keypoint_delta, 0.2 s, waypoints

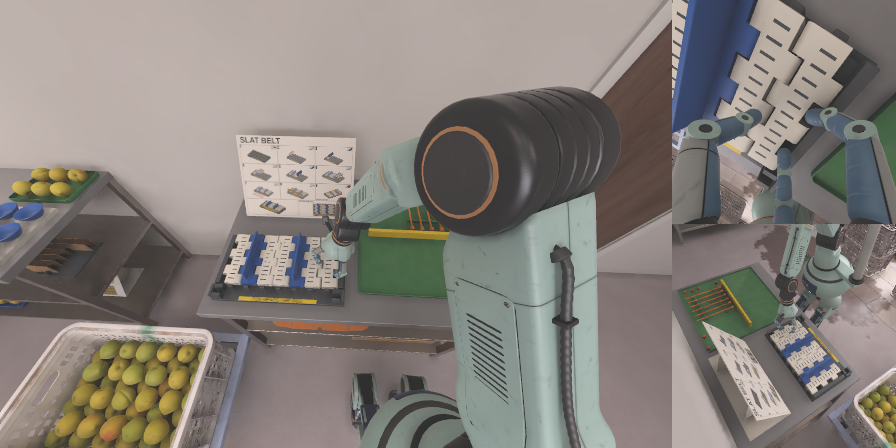R -16 641 335, -22 98 1, 97 22 -4, 57, tips 0 -37 147, 32 18 147, -32 18 146. Base. Head 2 53. Camera 1498, 0 79 61, 100 0 0

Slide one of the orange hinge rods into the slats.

R504488500504501500496499500t500500500i500500500m500500500 B500500500
